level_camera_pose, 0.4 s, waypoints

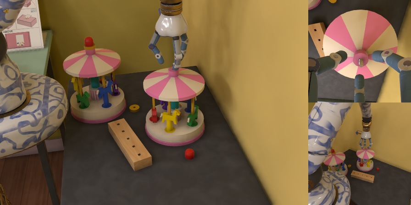R 30 517 1013, 0 100 3, 97 1 -25, 48, tips 0 -32 147, 28 16 146, -28 16 146. Base. Camera 759, -2 55 84, 100 4 0
R508629503500600503597501475048t500500500i500500500m500500500 B500500500

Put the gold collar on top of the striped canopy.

R496623515497600502579503439049i501500500m499500500
